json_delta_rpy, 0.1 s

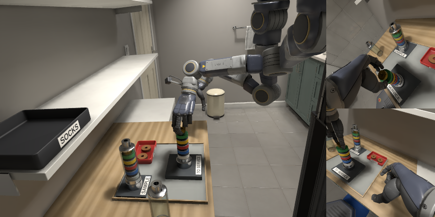R 378 -266 179, -8 42 -91, 98 20 0, 45, tips 15 6 125, 15 87 125, 6 44 74, -10 40 66, -21 39 59. L 428 -25 207, 0 -1 -100, -33 -94 1, 38, tips 16 -20 124, 24 -73 125, 6 -73 125, -10 -40 66, -21 -39 60. Base. Camera 346 735 632, 18 -90 -40, -98 -15 -10

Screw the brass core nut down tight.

{"left": {"rotation": {"roll": 0.1, "pitch": -0.1, "yaw": 12.1}}}
